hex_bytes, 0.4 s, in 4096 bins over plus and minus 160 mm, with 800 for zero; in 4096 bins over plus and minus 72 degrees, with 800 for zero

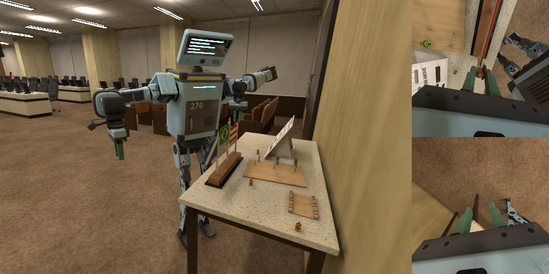R -356 330 754, 0 100 0, -59 0 81, 38. L 211 278 1248, 0 100 0, -91 0 42, 21. Base. Camera 568, 1 31 95, 100 -2 0

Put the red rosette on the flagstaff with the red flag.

800800800800800800A7780180085E800800800D67800800800
